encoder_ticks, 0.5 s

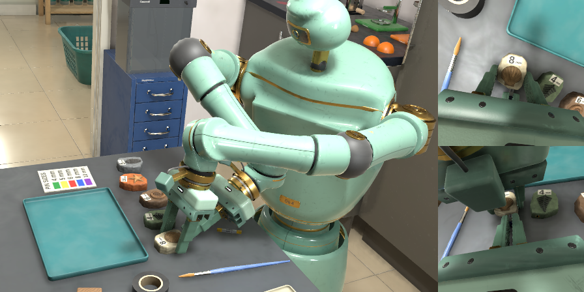R joints 136 -2 -124 99 -154 107 96, 645 -50 867, 79 -38 -48, -43 -90 0, 7. L joints 116 -7 -86 46 -126 101 -4, 687 -61 866, 21 -11 -97, -44 -90 1, 48. Torso joints 129. Camera 1463 362 1518, -81 -37 -45, -47 87 13
3598,2029,632,3177,297,3260,3146,7,3365,1968,1071,2572,619,3195,2003,48,129

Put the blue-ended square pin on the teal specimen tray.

3603,2019,636,3189,300,3274,3152,0,3365,1968,1071,2572,619,3194,2004,38,129
